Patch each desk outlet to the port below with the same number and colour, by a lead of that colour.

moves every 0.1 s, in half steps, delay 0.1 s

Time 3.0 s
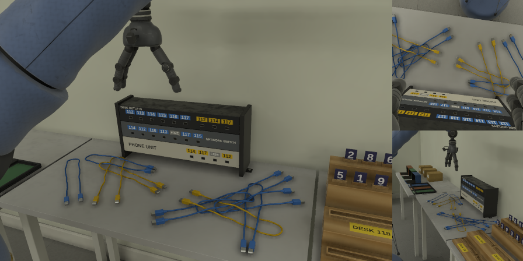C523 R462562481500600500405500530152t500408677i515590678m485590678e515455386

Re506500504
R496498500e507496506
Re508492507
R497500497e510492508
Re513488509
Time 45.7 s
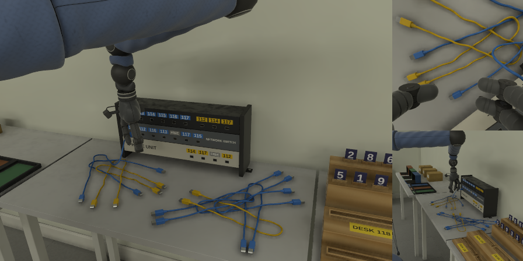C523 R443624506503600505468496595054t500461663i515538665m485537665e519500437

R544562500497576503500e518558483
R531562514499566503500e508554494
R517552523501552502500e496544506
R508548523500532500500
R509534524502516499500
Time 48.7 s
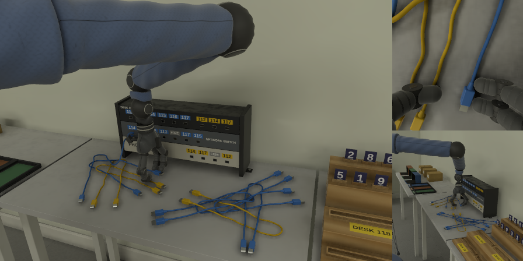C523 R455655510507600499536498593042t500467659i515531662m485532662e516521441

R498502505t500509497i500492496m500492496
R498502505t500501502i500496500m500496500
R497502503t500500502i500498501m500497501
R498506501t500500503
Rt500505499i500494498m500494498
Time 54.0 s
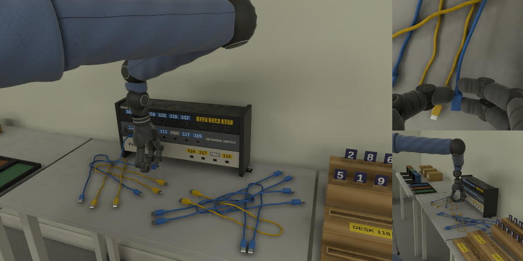C523 R453645509507600501531497595006t500483658i515509660m485514660e517515440

hold
Rt500516491
hold
R496490495500496500500
R492472488500486500500
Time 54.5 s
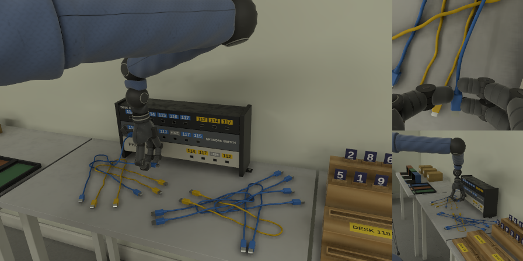C523 R453644509507600501530497595006t500483658i515509660m485514660e517514440

R486456478502472499500
R473456460503456501500
R459466444503444503500t500516490e517476479
R450478439503434503500t500518489i500485492m500484492
R443486453503430503500t500520487i500483490m500483491
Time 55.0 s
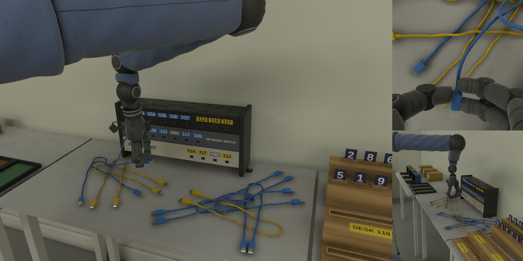C523 R446636500505600506494494600006t500483658i515509660m485514660e521508436

R437494478502428504500t500522486i500482489m500482490
R437490507502428504500e484492518
R446476531503428505500e481482520
R463460548503428505500e488474512
R485448559501428506500e492468506
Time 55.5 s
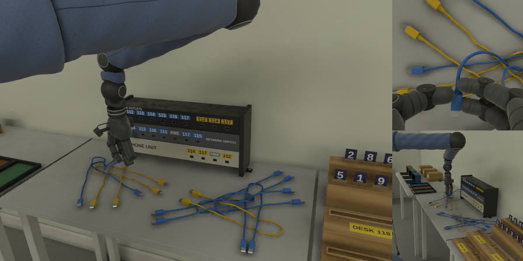C523 R431632500497600509434491575005t500484659i515509660m485514660e518505439

R501450564501434506500e495464503
R516462568500444504500
R523482569500458504500
R525504570501478502500
R526516565
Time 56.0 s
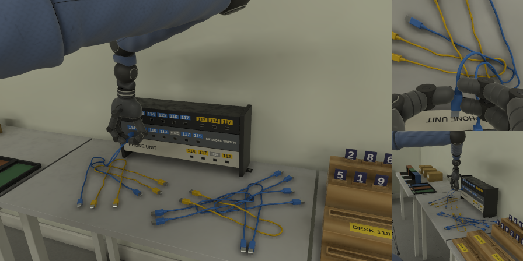C523 R434624517489599505407488535005t500484659i515509660m485514660e515497441

R519514551502498499500
R511506534t500520487i500484490m500483491e490504511
R504500514m500482490
Rt500517489i500486492m500485492
Rt500516490i500487493m500486493
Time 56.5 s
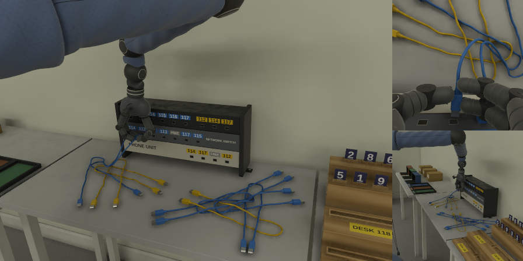C523 R438626527489599505406488533005t500484659i515508660m485514660e512499445

R497498499
R498498501
R500498504502500499500
R503498505
R503498507502500499500
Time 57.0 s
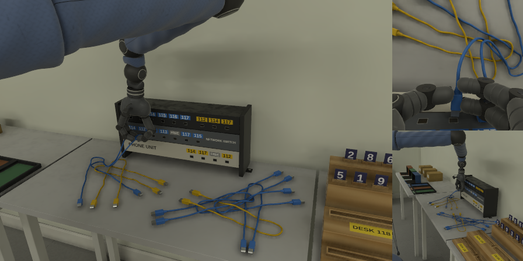C523 R438627528489599506406488533005t500484659i515508660m485514660e512499445

R501498506
R500500504
R500500504
R500498504
R500496504
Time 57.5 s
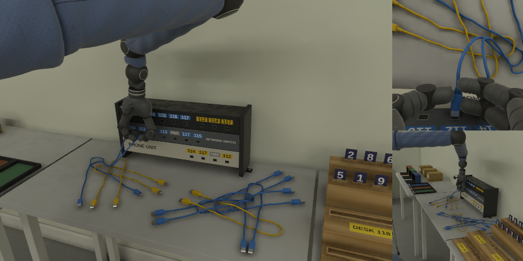C523 R439627530489599507406488533005t500484659i515508660m485514660e511499446

R500496504
R500498504
R501498506500500496500t500517490
R502496508501500493500
Rt500519488i500485491m500484491
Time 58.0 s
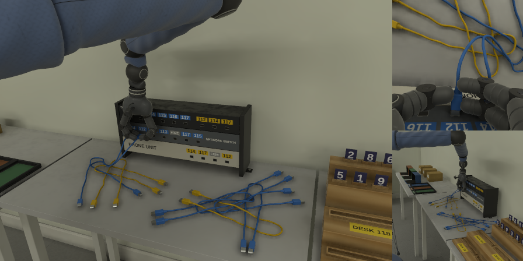C523 R440627531491599507406489533005t500483659i515508660m485514661e510499447

Rt500521486i500483490m500482490
Rt500522485i500482489m500481489
hold
R501498506501500497500
R502498508505500496500
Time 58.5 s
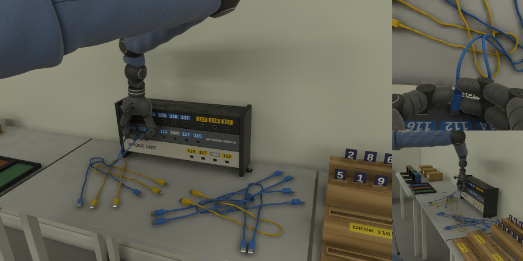C523 R440627532492599507406490532005t500483659i515508660m485514661e510499447

R503498512507502497500
R504498514507502497500
R504498514
R506498517503500497500
R507498519
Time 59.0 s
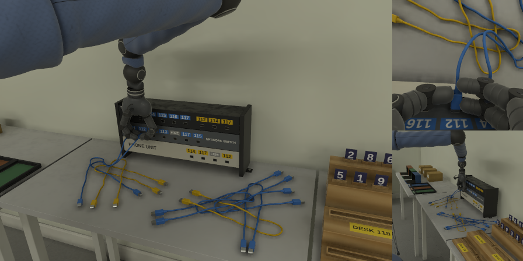C523 R440627533494599511406490532005t500483659i515508660m485514661e510499447

R507498521
R507498519
R507498519
R508498523
R510498526
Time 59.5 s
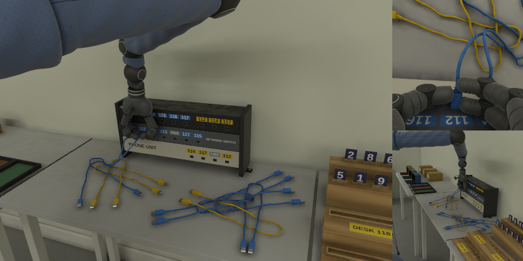C523 R441627534494599512406490532005t500483659i515508660m485514661e510499447

R511498528
R511498528
hold
hold
R506498513
R500498500e498492501
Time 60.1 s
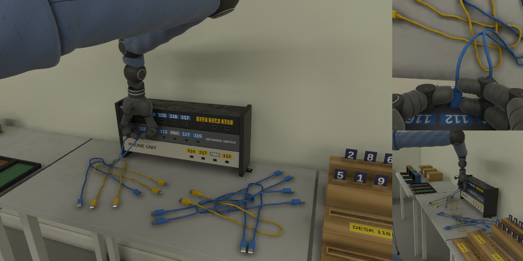C523 R441627534494599512406490532005t500483659i515508659m485514661e509500447

R498498496e498492501
R498498496
hold
hold
Rt500521486i500485491m500483490
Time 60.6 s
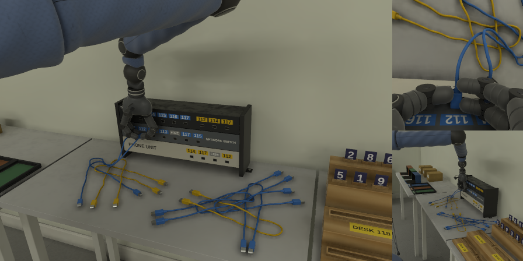C523 R441627534494599512406490533005t500483659i515508659m485514661e510498447

Rt500511492i500496496m500493494
Rt500499498i500508500m500503499
R497498499t500494499i500512501m500507499
Rt500493501i500513502m500507500
Rt500494500i500509501m500506500
Rt500498500i500503500m500505501
